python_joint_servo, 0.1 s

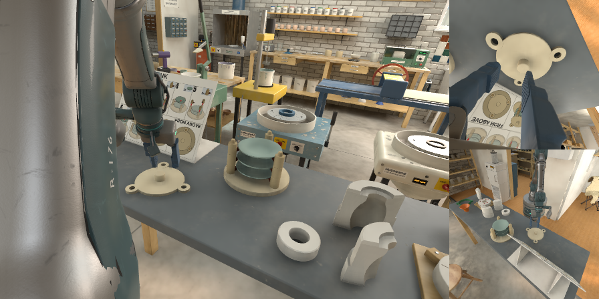R joints -33 23 110 -1 25 10, 528 324 947, 32 20 -93, -43 90 5, 44. Torso joints 118. Base. Camera 37 -90 1316, 82 34 -46, 41 -91 6
arm.servo_j([-0.581, 0.407, 1.916, -0.024, 0.429, 0.166])
arm.gripper.move(0.044)
torso.move(0.118)
base.move(0.000, 0.000, 0.000)

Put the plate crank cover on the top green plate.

arm.servo_j([-0.604, 0.431, 1.876, -0.040, 0.487, 0.098])
